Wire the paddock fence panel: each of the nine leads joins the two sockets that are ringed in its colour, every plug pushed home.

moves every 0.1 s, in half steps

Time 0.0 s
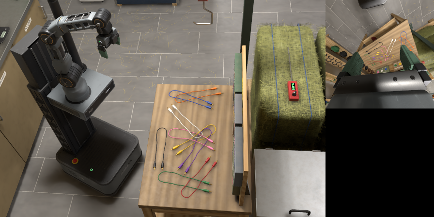C553 R405832587500600500553500585094e331816609

hold
B501500497
B504500489
B508500477
R501500498 B512500465
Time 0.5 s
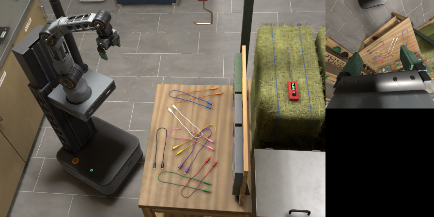C553 R406832582500600499556500583094e332816608

B516499455
B520499447
B523499440
B525499434
R500500498 B527498427
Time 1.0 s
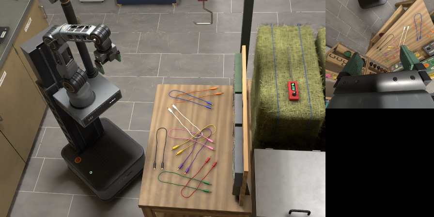C553 R406832557500600499573500568094e339816599

B528498422
B529498420
B529498422
B530498421
R500500498 B529498422
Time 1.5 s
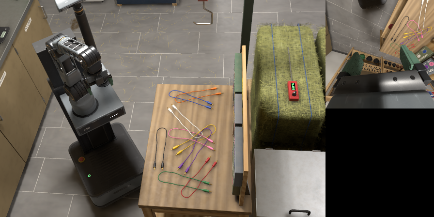C553 R396832524500600499590500544094e345816584

B526498428
B524498433
B522498441
B520498449
B516499459
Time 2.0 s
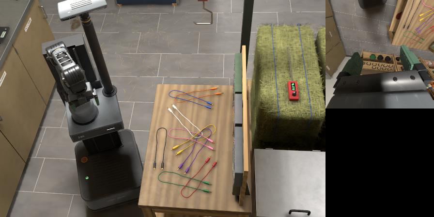C553 R383832502500600500598500522094e347816571

B512499469
R500500502 B508499480
B504499489
R502500501 B501499500
B502499509
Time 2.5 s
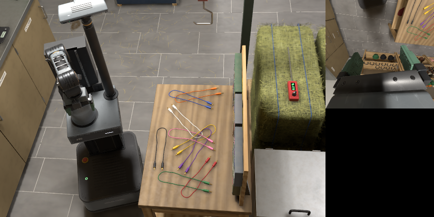C553 R380832497500600499598500518094e347816567

B504499518
B506499527
B508500536
B510500544
B511500550
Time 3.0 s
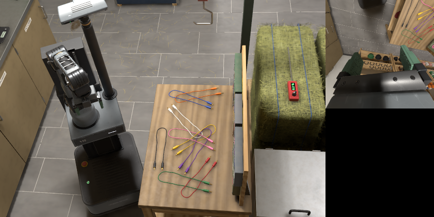C553 R390832498500600499596500529094e349816564

B513500556
R500500502 B514500563
B516500570
B517501576
B518501581
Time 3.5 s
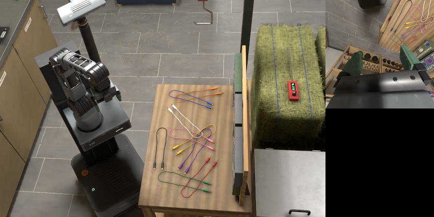C553 R411832504500600499586500551094e355816558

R502500500 B519501585
B520501586
B520501588
B520502590
B520502589
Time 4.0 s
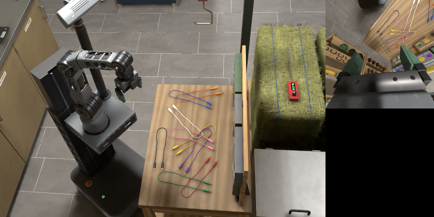C553 R435832518500600500566500575094e365816552

B520502588
B519502585
B519502582
B518502578
B517501572
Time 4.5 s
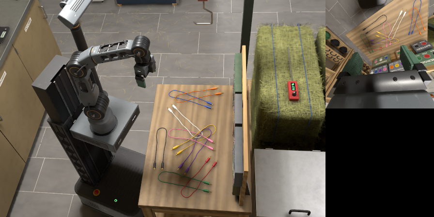C553 R453832538500600500541500591094e375816550

B516501566
B514501560
B513501556
B511501548
R500500498 B509501539
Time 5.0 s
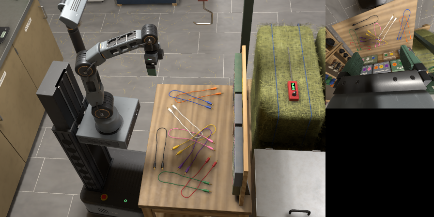C553 R461832554500600500522500598094e383816550

B507501530
B506501522
B504501513
R500500498 B502500506
hold
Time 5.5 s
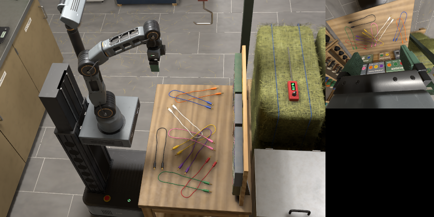C553 R463832559500600500516500599094e386816551

hold
hold
R505514485496490501460
R509530469490478500460
R513548452485466499460
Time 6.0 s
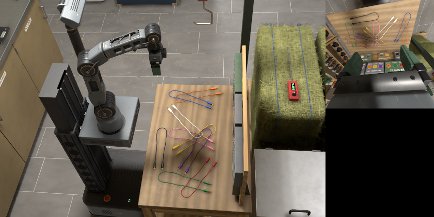C553 R464836555501600495505505600093e385816551

R517560441482456500500
R521566430478452501460
R522570427477448499460
R524574425475444500462
R522570427475446500500
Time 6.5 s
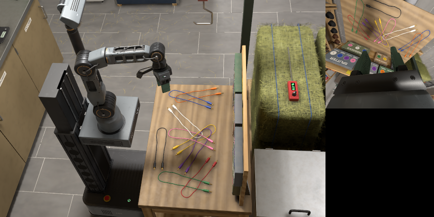C553 R470855536507597476459524588047e383816551

R524572427475446500500
R524570427475446500500
R524570427475446500500
R526572424475446500500
R524572427475446500500
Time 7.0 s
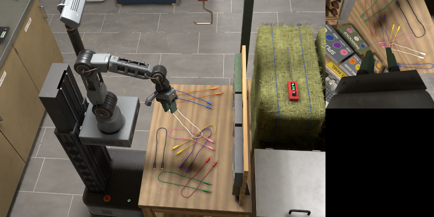C553 R476874516521590462423539550032e384816552

R524572427475444500500
R525572429475444500500
R524570433475446500500
R524570435475446500500
R524570435475446500500
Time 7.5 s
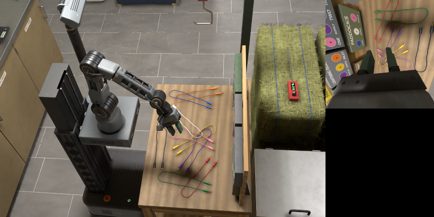C553 R482894497541581459410544496032e392816549

R524572435473448500500
R522574435471448499500
R523574439471450499500
R521576442470452497500
R524576445469454497500
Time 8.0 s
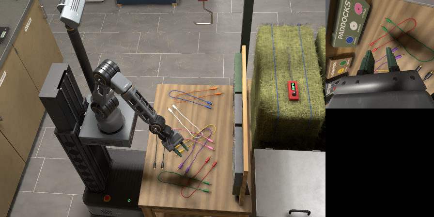C553 R488914481560571463424536445032e407820537

R525572447464456496500
R524566451462458496500
R523564458460460497500
R526562463460464497500
R527560467462468496500
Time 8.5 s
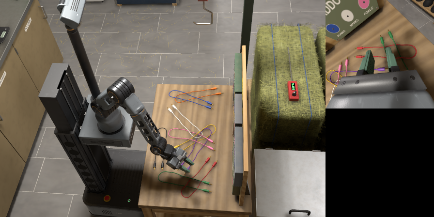C553 R495932469575557465451511413032e423831520

R529552473472476496500
R528540479483486498500
R520524489489492498500
R511512495
hold
